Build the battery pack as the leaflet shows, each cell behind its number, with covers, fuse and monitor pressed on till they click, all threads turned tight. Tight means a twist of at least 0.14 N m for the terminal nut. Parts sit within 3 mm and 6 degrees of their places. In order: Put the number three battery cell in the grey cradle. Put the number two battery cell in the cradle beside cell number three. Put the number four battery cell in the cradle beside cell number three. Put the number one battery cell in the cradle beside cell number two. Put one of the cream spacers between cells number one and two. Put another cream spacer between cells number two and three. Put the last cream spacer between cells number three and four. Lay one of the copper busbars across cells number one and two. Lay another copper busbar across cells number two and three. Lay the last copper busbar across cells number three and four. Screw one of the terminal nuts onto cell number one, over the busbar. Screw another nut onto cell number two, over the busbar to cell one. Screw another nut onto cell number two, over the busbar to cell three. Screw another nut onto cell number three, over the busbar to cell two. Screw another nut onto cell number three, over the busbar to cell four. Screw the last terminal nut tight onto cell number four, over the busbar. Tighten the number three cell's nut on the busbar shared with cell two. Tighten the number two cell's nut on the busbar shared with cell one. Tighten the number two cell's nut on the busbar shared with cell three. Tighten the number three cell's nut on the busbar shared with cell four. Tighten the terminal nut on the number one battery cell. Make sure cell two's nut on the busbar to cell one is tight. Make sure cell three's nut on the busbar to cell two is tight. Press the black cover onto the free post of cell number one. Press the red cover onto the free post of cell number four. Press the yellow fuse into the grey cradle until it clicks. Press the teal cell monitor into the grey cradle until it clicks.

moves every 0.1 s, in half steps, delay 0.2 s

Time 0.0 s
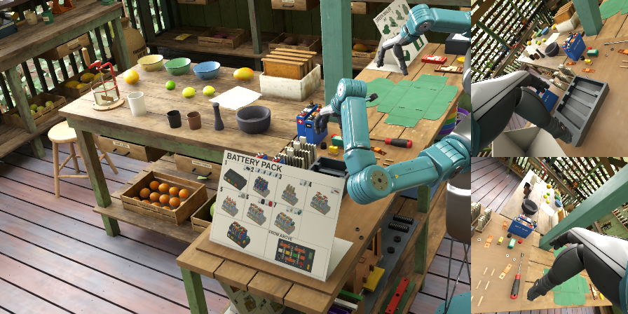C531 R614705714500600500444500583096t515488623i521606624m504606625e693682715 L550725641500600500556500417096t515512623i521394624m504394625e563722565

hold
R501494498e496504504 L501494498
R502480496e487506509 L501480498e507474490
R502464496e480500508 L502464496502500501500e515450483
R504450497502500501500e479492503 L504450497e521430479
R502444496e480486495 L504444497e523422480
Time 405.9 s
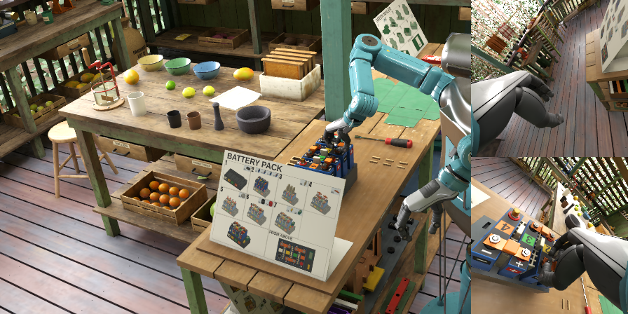C531 R556751663500600500435500576010t517529606i518564608m506544574e590685712 L578711499500600500599500513043t515482625i521424626m505424626e668690486

R500494500i500499500
hold
hold
hold
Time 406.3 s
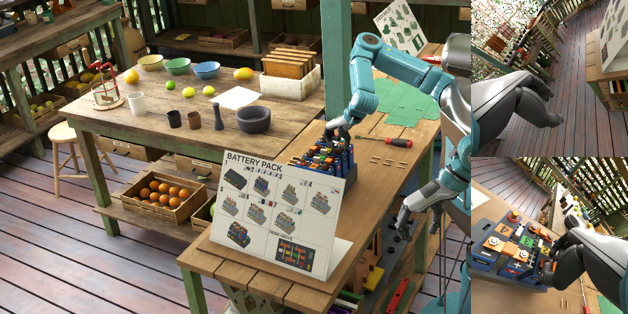C531 R556749663500600500435500576008t517530606i518564608m506543574e591684712 L578711499500600500599500513043t515482625i521424626m505424626e668690486

R500500500500482500500
R500500500502462501500t500501500
R502500501500438500500
R502500501500426500500e540514564
R502500501500428500500
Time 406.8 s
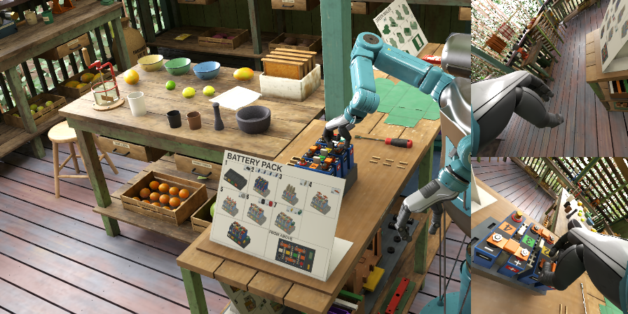C531 R556749663500600500426500567008t517531606i518564608m506543574e592685715 L578711499500600500599500513043t515482625i521424626m505424626e668690486

R502504501500440500500
R502514501500462500500
R500522500500484500500
R500516500
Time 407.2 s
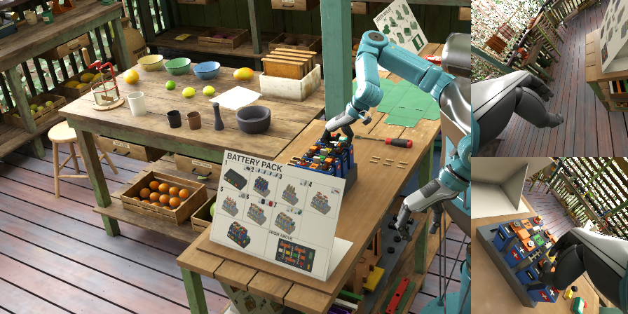C531 R557749663500600501403500524008t518531606i518564608m506543574e600688727 L578711499500600500599500513043t515482625i521424626m505424626e668690486

hold
hold
hold
hold
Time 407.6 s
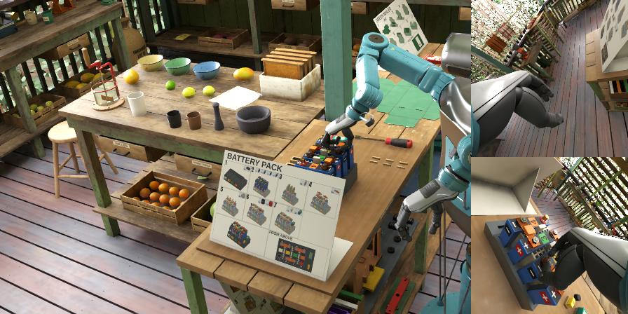C531 R557752663500600501401500517008t518531606i518564608m506543574e600691728 L578711499500600500599500513043t515482625i521424626m505424626e668690486

hold
Rt500503500i500496500
Rt500504500i500495500
Ri501495500
Rt500500501i501495499
Rt500498500i501495500
Rt500499499i500499499
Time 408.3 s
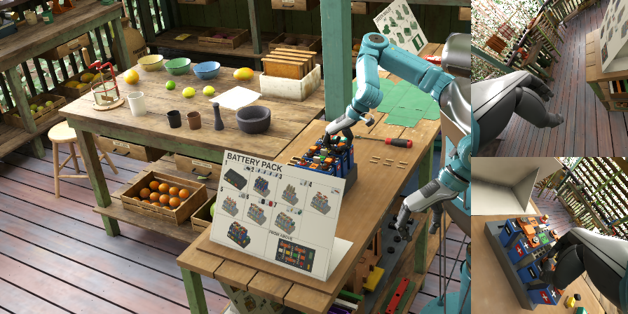C531 R557752663500600501401500517003t518534607i518559608m506543574e600691728 L578711499500600500599500513043t515482625i521424626m505424626e668690486

Rt501508495i501493495m500500498
Rt502514492i503488491m500500497
Rt501512494i502488493m500500497
Rt502512494m500500497
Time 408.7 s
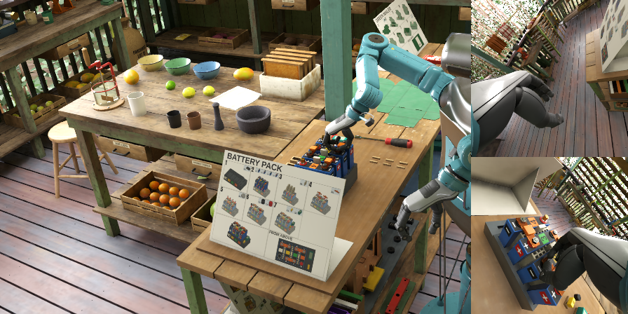C531 R557752663500600501401500517002t517533606i518557608m506544573e600691728 L578711499500600500599500513043t515482625i521424626m505424626e668690486

R500502500500504500500t502514492i503486491m500500497
R500502500499522502500m500500497
R499502502499540502500t502516491i503484490m500500497e477484466
R497502501500548500500t502518490i503482488m500500497
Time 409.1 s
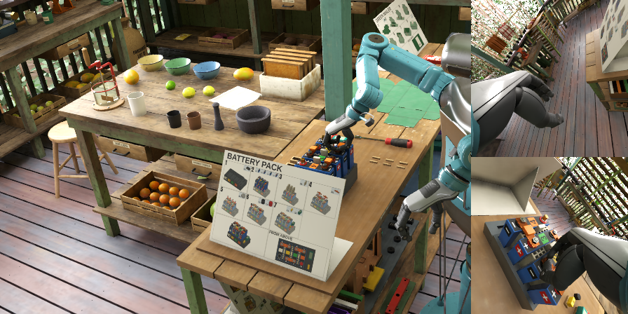C531 R557752663500600500402500520002t517534606i519558608m506544569e600690728 L578711499500600500599500513043t515482625i521424626m505424626e668690486

R497502501500550500500t504520488i504480486m500500497
R499502502500550500500m500500497
R499502502500550500500
R500502504500550500500m500501498e478492460
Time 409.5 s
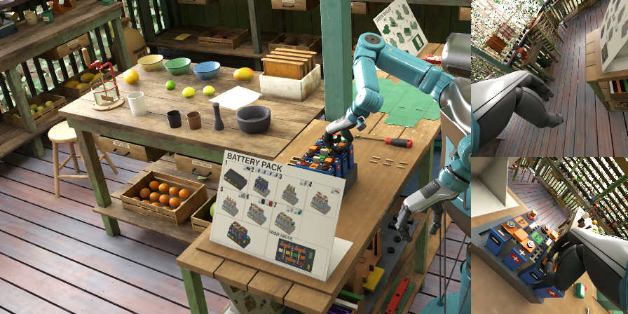C531 R556752663499600500414499551002t514534607i519557608m506544565e595688721 L578711499500600500599500513043t515482625i521424626m505424626e668690486

R502502505500542500500t508520487i504481487
R501500507502526501500t503518489i503489494m500501499
R497500505i502489493
Rt502519489i503488492
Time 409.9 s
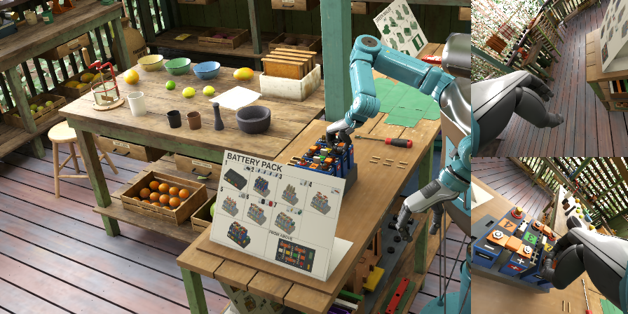C531 R557752662500600500433500575000t518538605i520548604m506545563e590686713 L578711499500600500599500513043t515482625i521424626m505424626e668690486

Rt502520488i503486491
Rt502521488i503486490
Ri503485489
Rt503522487
R499502502
Rt503522486i504485487
hold
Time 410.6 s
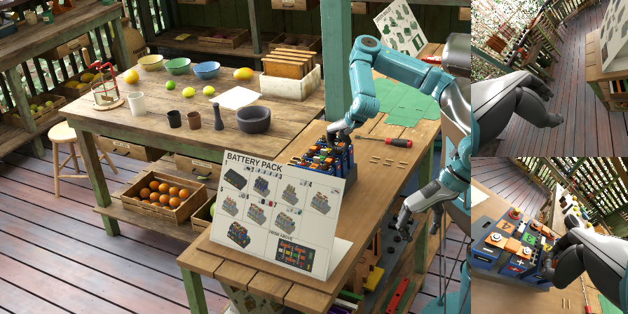C531 R557752662499600501435499576000t518539606i520547606m506545563e590686711 L578711499500600500599500513043t515482625i521424626m505424626e668690486

R498502504i504484487
hold
R497502505t503520487i504485488
R496504509t502513492i502493493m500499503
R495504511498498499500t500500499i499507499m500499504
R495504511t500493501i498514501m500500507
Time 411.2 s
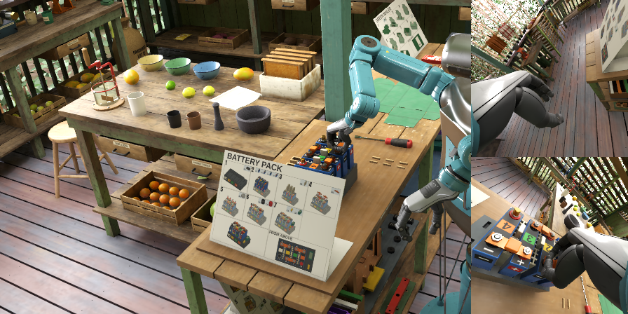C531 R557752662499600501435499576000t518539606i520548607m506545563e589686711 L578711499500600500599500513043t515482625i521424626m505424626e668690486

Rt500492501i498513502m500500505
R497498505t500493501
R500490500t500496499i499504501m500500502
R501484498t500499499m500500502
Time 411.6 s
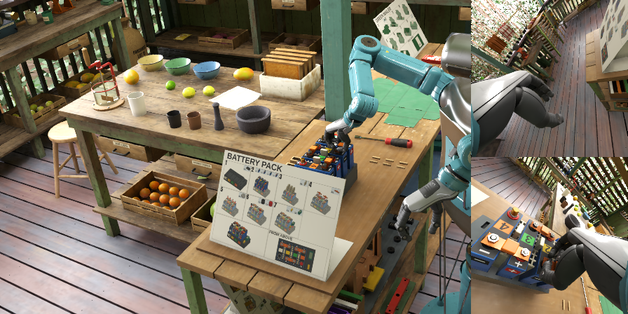C531 R556752664500600500435500576005t518532607i518560607m506544570e590686712 L578711499500600500599500513043t515482625i521424626m505424626e668690486

R500484500t500501499m500500502
Rm500500502
Rt500501500m500500502
hold
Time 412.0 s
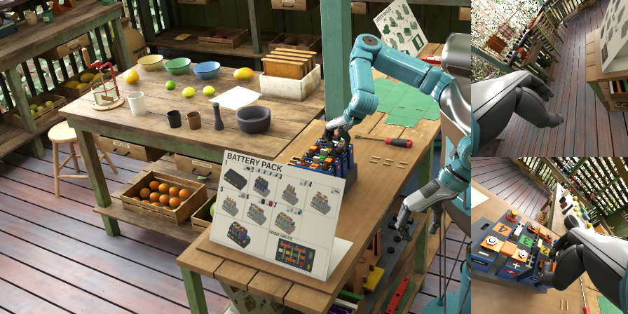C531 R556749664500600500435500576008t518530606i518563608m507544572e591685713 L578711499500600500599500513043t515482625i521424626m505424626e668690486

Rm500500502
hold
R500500500500488500500
R501500498500470500500
R501498498500448500500
R501500498500428500500e536512558
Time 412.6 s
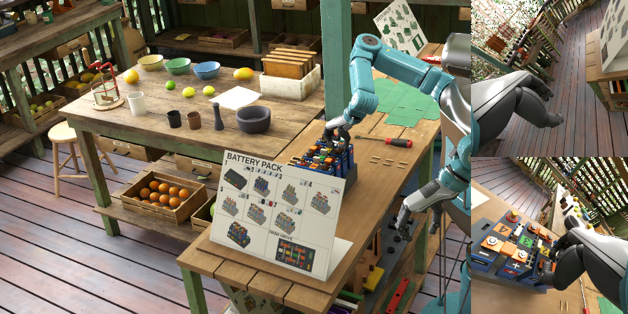C531 R556749663500600500432500574007t518531606i518563608m507544575e591685714 L578711499500600500599500513043t515482625i521424626m505424626e668690486

R503500499500426500500
R503500499500434500500
R501508498498456499500
R501520498498478499500
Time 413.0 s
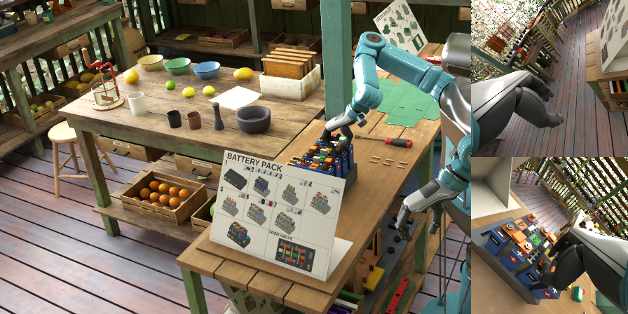C531 R556749663500600500407500537007t518531606i518563608m507544575e597688724 L578711499500600500599500513043t515482625i521424626m505424626e668690486

R500518500500492500500
R500510500
hold
hold
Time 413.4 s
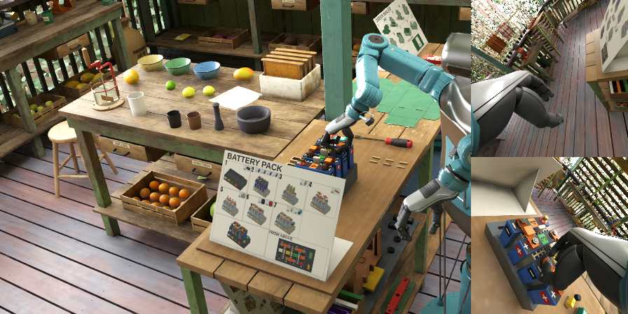C531 R557752663500600500401500517007t518531606i518563608m507544575e600692729 L578711499500600500599500513043t515482625i521424626m505424626e668690486

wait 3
Rt500502500i500498500
Rt500505500i501495500
hold
Rt500501500i501495500
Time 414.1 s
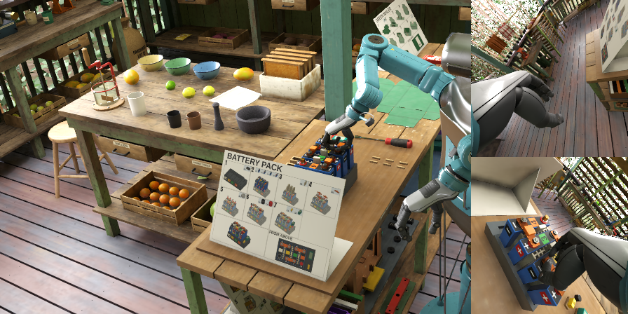C531 R557752663500600500401500517006t518532606i518562608m507544575e600692729 L578711499500600500599500513043t515482625i521424626m505424626e668690486

Rt500498500i500495500
Ri500499500
Rt501507496i501495496m500500498
Rt501513493i502489492m500500497
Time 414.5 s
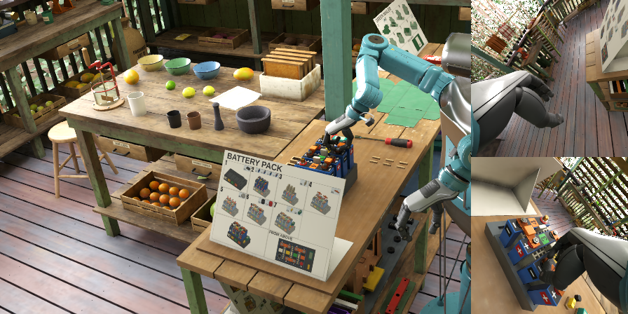C531 R556752663500600500401500517003t518532607i518557608m507544575e600692729 L578711499500600500599500513043t515482625i521424626m505424626e668690486

Rt502515492i503487491m500500497
Rt502516492i503485491m500500497
R500500500500502500500m500500497
R499500502500518500500m500500497
R499502502500536500500m500500497e478486469
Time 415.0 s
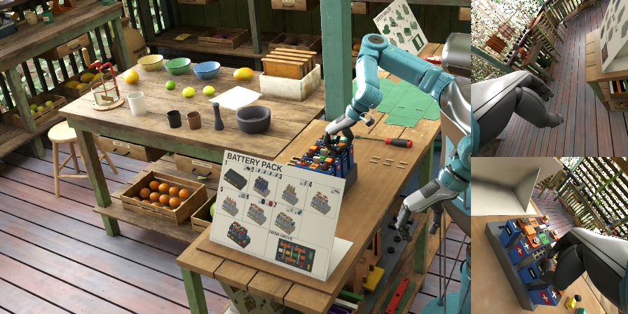C531 R557752663500600500401500516002t517533606i518557608m507544571e600692729 L578711499500600500599500513043t515482625i521424626m505424626e668690486

R499502502500546500500
R499502502500550500500t503517490i503484489m500500497
R499502502500550500500t504519489i503483488m500500497
R501502503500548500500t506520487i504481487m500500497e477484457
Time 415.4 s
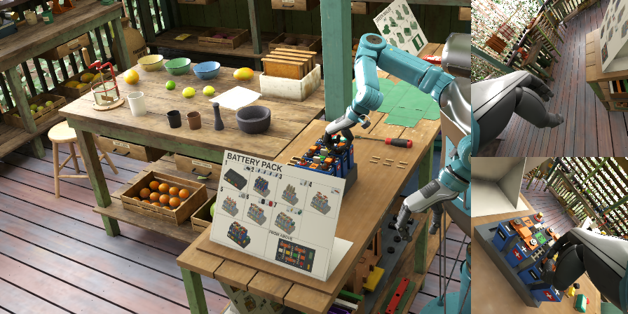C531 R556752663500600500407500536002t516534607i519557608m507544568e597689724 L578711499500600500599500513043t515482625i521424626m505424626e668690486

R503502504500548500500i503483488m500501497
R499498506500546500500t502518490i503488493
R497500505500532500500
Rt499499501i500502502m499499511
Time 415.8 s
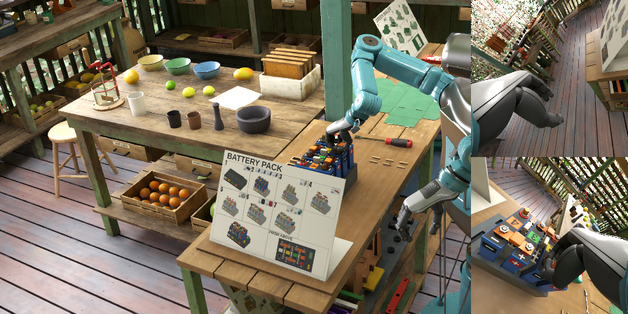C531 R557752662500600500425500566000t519538604i520549604m507544564e591687715 L578711499500600500599500513043t515482625i521424626m505424626e668690486

Rt500507496i501495497m500499509
R497502505t501514491i502489492m500500504
Rt502518488i503486490m500500497
hold
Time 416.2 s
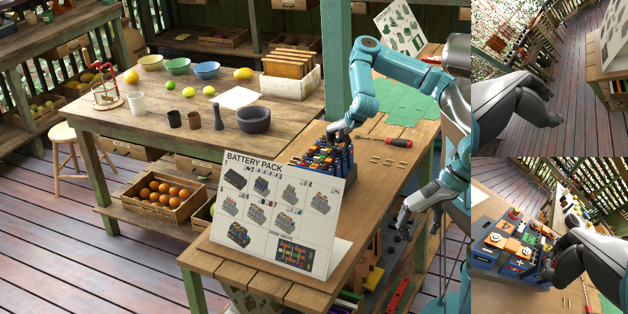C531 R557752663500600500435500576000t519537606i520549605m506543571e590687712 L578711499500600500599500513043t515482625i521424626m505424626e668690486

Rt502520488i503485489m500500497
R499500502500500500500m500500497
Rt502521488i503484488m500500497
Rt502521487i504484487m500500497
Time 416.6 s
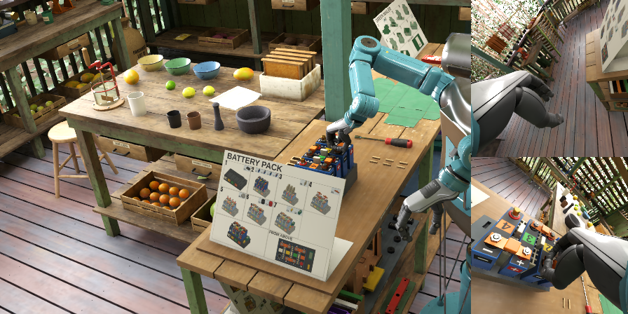C531 R557752663500600500435500576000t518538605i520548606m506544568e590687712 L578711499500600500599500513043t515482625i521424626m505424626e668690486

Rm500501498
Ri504483486m500501498
R497504505t502519488i503486488m500501500
R496506507498498499500t501509495i501497495m500501503
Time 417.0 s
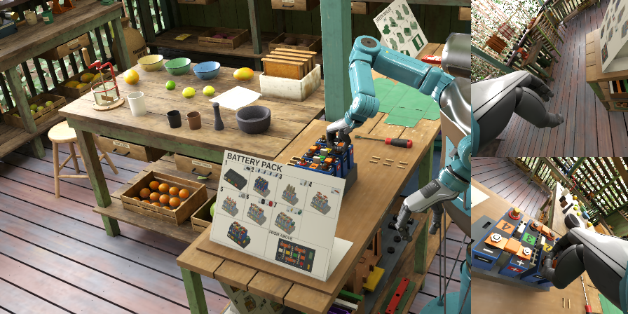C531 R557752662500600500435500576000t518539606i520548607m506544564e590686712 L578711499500600500599500513043t515482625i521424626m505424626e668690486

R496506509t500497499i499510500m500497506
R496506509501498498500t499492502i498515501m500499505
R496502507t499492502m500500503
R499496502t499494501i498509502m500500502
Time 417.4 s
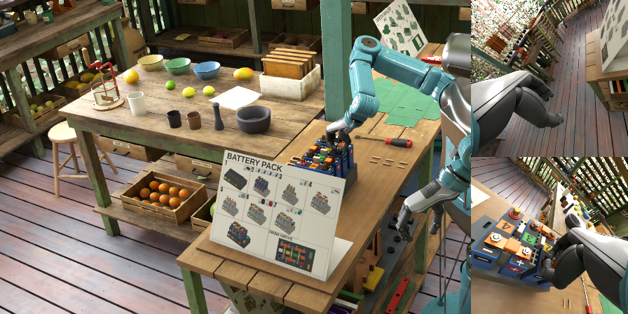C531 R556752663500600500435500576000t518536606i520553606m507543568e590687712 L578711499500600500599500513043t515482625i521424626m505424626e668690486

R500488500t500498499m500500505
R501484498t500501499i500501500
R500486500i500499500
R498492499
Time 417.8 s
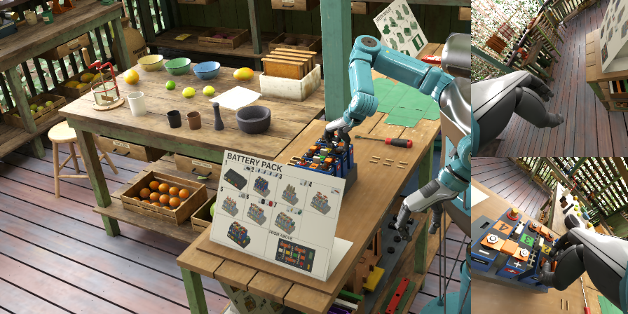C531 R556751664500600500435500576009t518530607i518564608m507543572e590687713 L578711499500600500599500513043t515482625i521424626m505424626e668690486

hold
hold
hold
R500500500500482500500
R501500498500462500500
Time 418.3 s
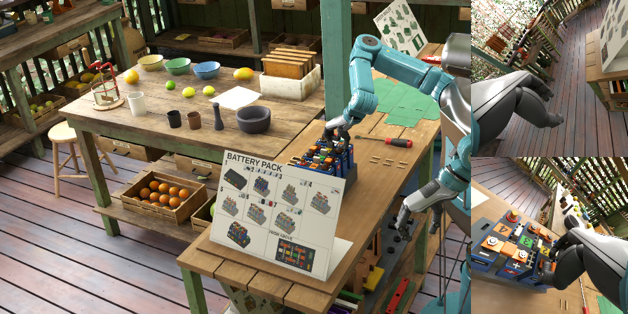C531 R556749663500600500434500576007t518531606i518563608m507543574e591686713 L578711499500600500599500513043t515482625i521424626m505424626e668690486

R503500499499440502500
R503500499499426502500e540514562
R503500499500428500500
R503502499500440500500
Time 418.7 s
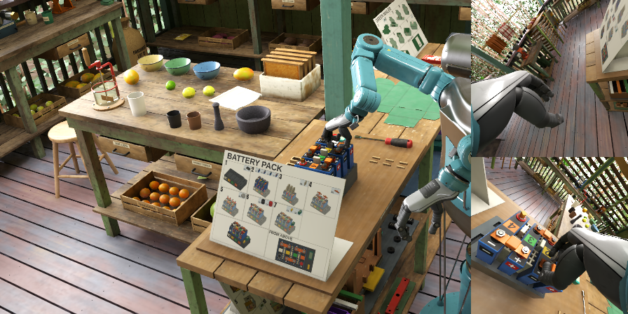C531 R556749663500600500418500557007t518531606i518563608m507543574e594687718 L578711499500600500599500513043t515482625i521424626m505424626e668690486

R500512500500462500500
R500520500498482499500
R501516498
hold
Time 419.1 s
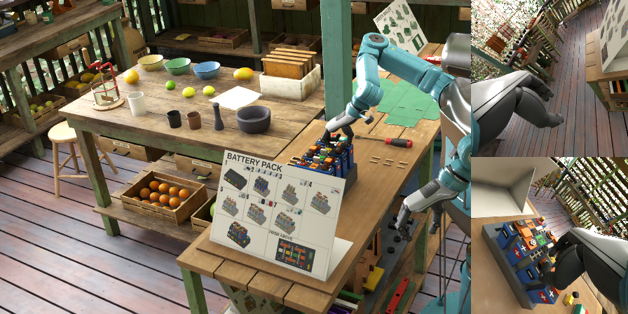C531 R557750663500600500402500519007t518531606i518563608m507543574e600691729 L578711499500600500599500513043t515482625i521424626m505424626e668690486

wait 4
Ri500499500
Rt500504500i501495500
hold
Rt500504500i501495500
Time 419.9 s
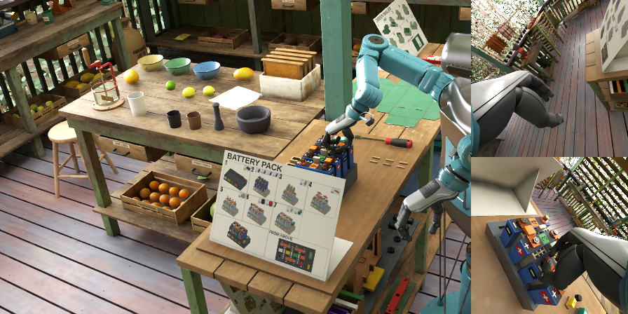C531 R557752663500600499401500516007t518531606i518563608m507543574e601692729 L578711499500600500599500513043t515482625i521424626m505424626e668690486

Rt500498500i500495500
Rt500498499i500499499
Rt501507495i501492495m500500499
R502502501t502515492i503486491m500500497
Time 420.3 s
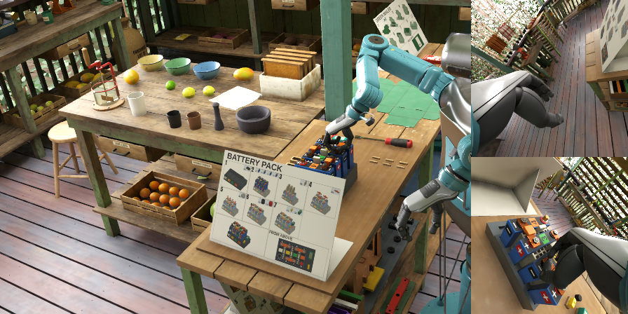C531 R557752663500600499401500517002t517534607i519558608m507544574e601692729 L578711499500600500599500513043t515482625i521424626m505424626e668690486

Rt502516491i503485490
R501502503500506500500t501512494i502488493m500500497
R499502502500514500500t501512493i502487492m500500497
R499502502502520501500t501513493i503486491m500500497
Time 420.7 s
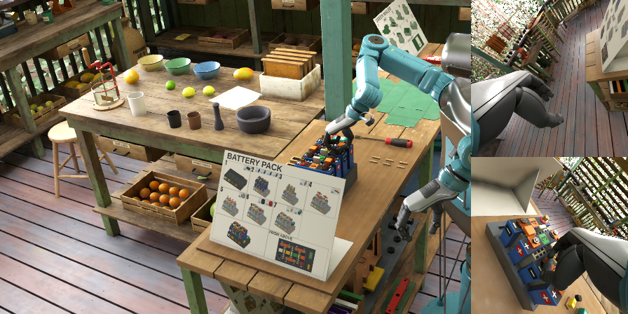C531 R557752663500600499401500516002t518534606i519558608m507544571e601692729 L578711499500600500599500513043t515482625i521424626m505424626e668690486

R501502503500520500500t500514492i503485490m500500497
R498498504500522500500t500513492m500500497e488488483
R498500504500522500500t500513492m500500497
R497500505500522500500t501516491i503487493m500500497
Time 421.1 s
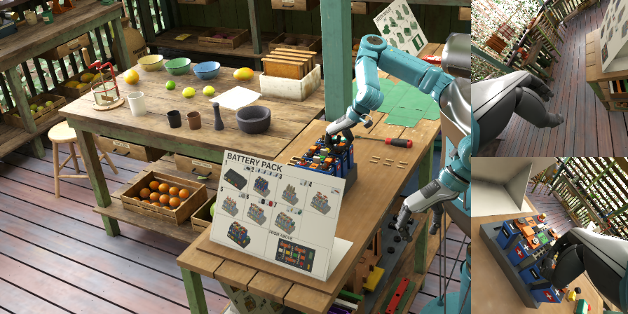C531 R557752662500600500404500528000t520539604i520550604m507544568e598692726 L578711499500600500599500513043t515482625i521424626m505424626e668690486

R496500504500520500500t501516491i503487492
R496500504500522500500t501517490i503486491m500501498
R497502505500522500500t500519489i503486490
R497502505500522500500
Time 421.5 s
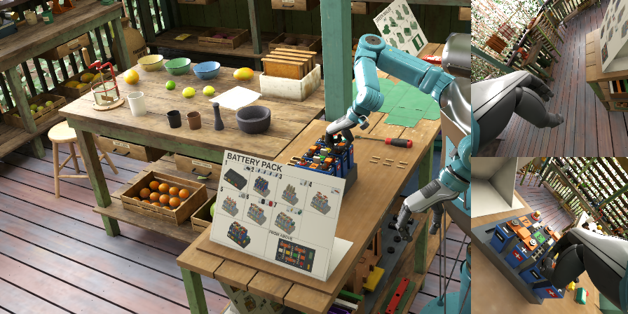C531 R557752662500600499409500541000t520539604i520549605m507544564e596690723 L578711499500600500599500513043t515482625i521424626m505424626e668690486

R496504504500522500500t501520488i504485489
R496504504500522500500
R497504505500520500500e493490483
R497504505501520498500t501520487i504484488
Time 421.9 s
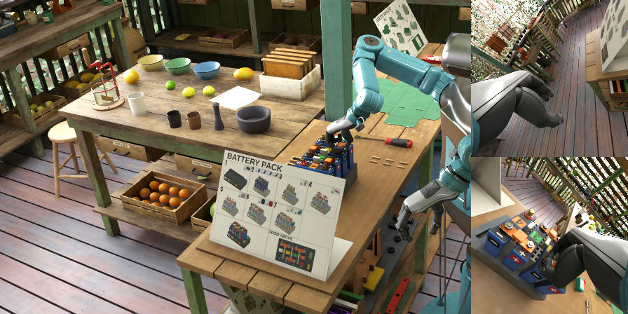C531 R557752662500600499416500554000t520539605i520549606m507545563e593689719 L578711499500600500599500513043t515482625i521424626m505424626e668690486

R497504505501522498500
R497504505500522500500
R497504505500522500500
R497504505501518498500t501518490i503486490
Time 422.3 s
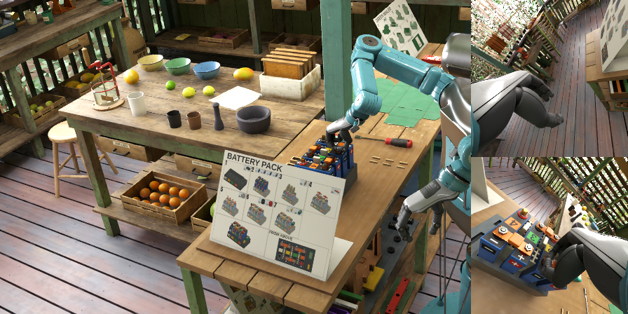C531 R557752662500600500425500566000t520539606i520549607m507545563e591687715 L578711499500600500599500513043t515482625i521424626m505424626e668690486

R499506502501514498500i503487490
R499506502500508500500t501518489
Rt501519488i503486489
R499506502
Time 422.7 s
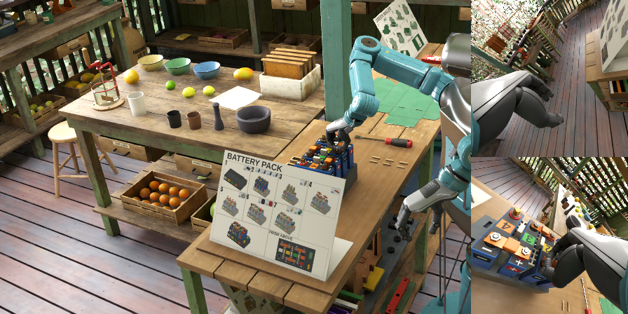C531 R557752663500600500434500575000t520540606i520549607m507545563e590687713 L578711499500600500599500513043t515482625i521424626m505424626e668690486

Rt501519487i503485488
Rt501520487
Rt501519487
Rt500511493i502493494m500499503
R498504499t498499500i499506499m500498507
Rt498492501i498513501m500499507
Rt498491502
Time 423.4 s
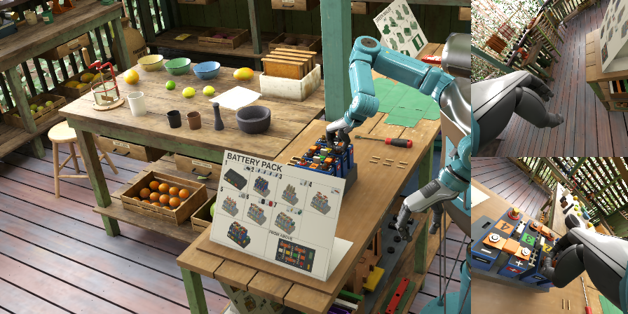C531 R557752663500600500435500576000t519540605i520550606m507544565e590687713 L578711499500600500599500513043t515482625i521424626m505424626e668690486

R500496500t499491503m500500502
R500490500t500493502m500500502
R500486500m500500502
R500484500t500499499m499500502
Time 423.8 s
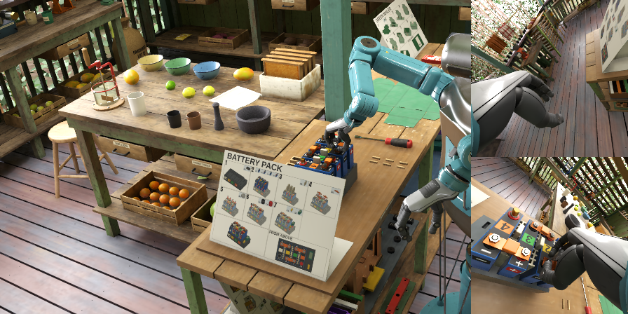C531 R556752663500600500435500576005t517532607i518562607m507543571e590687713 L578711499500600500599500513043t515482625i521424626m505424626e668690486

Rt500501499m499500502
hold
Rt500501500m500501501
hold
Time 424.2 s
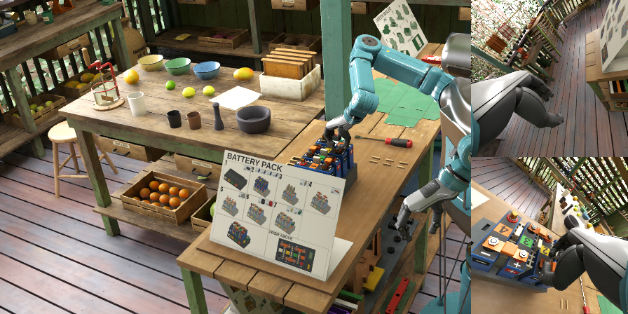C531 R556749663500600500435500576007t518531606i518563608m506543573e590686713 L578711499500600500599500513043t515482625i521424626m505424626e668690486

hold
R500500500500488500500
R500500500500468500500
R501500503500446500500
R501500503500428500500e540510562
R501500503500424500500
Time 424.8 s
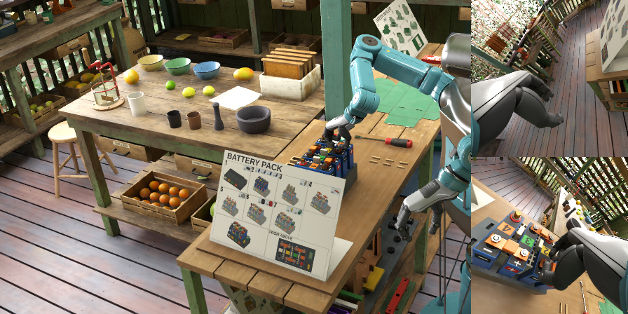C531 R556749663500600500427500569007t518531606i518563608m506544574e592687715 L578711499500600500599500513043t515482625i521424626m505424626e668690486

R502500501500434500500
R502508501500456500500
R502520501500478500500
R500520500
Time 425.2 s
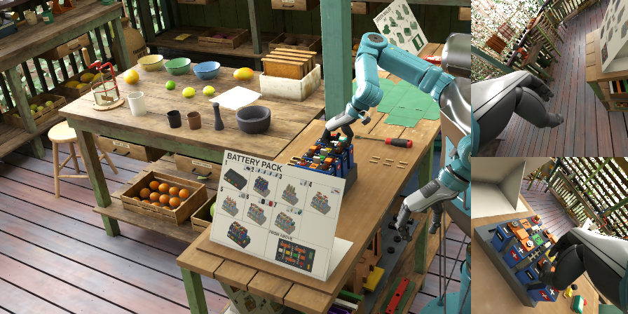C531 R557749664500600500403500526007t518531606i518563608m506544574e600690727 L578711499500600500599500513043t515482625i521424626m505424626e668690486

hold
R500502500
hold
hold
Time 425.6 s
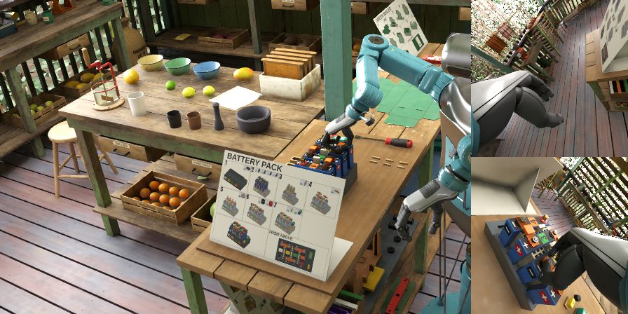C531 R557752663500600500401500516007t518531606i518563608m506544574e601693730 L578711499500600500599500513043t515482625i521424626m505424626e668690486

Rt500504500i501496500
Rt500505500i501495500
hold
Rt500498500i500495500
Rt500499499i500499499
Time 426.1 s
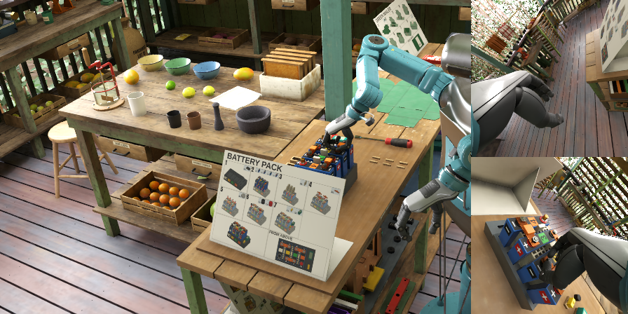C531 R557752663500600500401500516003t518534607i519559608m506544574e601693730 L578711499500600500599500513043t515482625i521424626m505424626e668690486

Rt501507495i502492495m500500498
Rt502514492i503487491m500500497
Rm500500497
R500500500500506500500t502515492i503485492m500500497
